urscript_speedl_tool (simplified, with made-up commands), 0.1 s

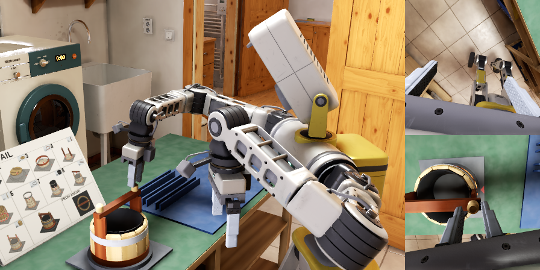R -180 599 1251, -14 99 5, 36 0 93, 29. L 54 487 827, 0 100 0, -19 0 98, 110. Base. Camera 1638, 1 34 94, 100 -2 0

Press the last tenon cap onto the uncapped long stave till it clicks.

right: speedl(in_tool([-0.001, -0.002, -0.013, 0.02, -0.47, 0.01]), a=5)
right: rq_move(255)
left: speedl(in_tool([0.000, 0.000, 0.000, 0.00, 0.00, 0.00]), a=5)
left: rq_move(0)
set_base([0.000, 0.000, 0.00])
